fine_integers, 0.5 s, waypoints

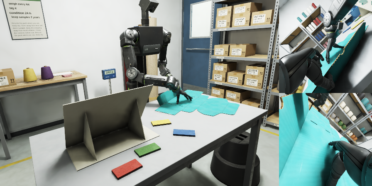R 456 -14 799, 3 3 -100, 22 97 3, 81, tips -17 -20 90, 20 110 93, -6 117 95, -15 110 92, -33 105 70. L 332 51 865, 45 -10 -89, -86 19 -46, 29, tips 14 -10 91, 13 -67 91, 5 -36 62, -8 -34 56, -18 -33 50. Base. Camera 1294 -1045 1281, -76 58 -29, 61 79 -5
45604,-1409,79911,3491,30955,474,8060,-1743,-2033,9000,2008,10959,9268,-582,11692,9544,-1471,11008,9211,-3290,10466,7024,33210,5111,86537,-17451,21773,-5379,2921,1417,-1006,9135,1312,-6727,9098,546,-3647,6208,-824,-3376,5605,-1821,-3267,5044,0,0,0

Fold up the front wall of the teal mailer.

45519,-1556,79057,3408,31163,260,8060,-1324,-1911,9259,2081,10991,9234,-891,10524,10209,-1314,11026,9202,-3308,10483,6988,39648,8204,86353,-18209,23036,-3575,2543,1197,-1407,8939,1313,-6736,9101,547,-3647,6200,-827,-3378,5613,-1807,-3270,5065,13,-5,1
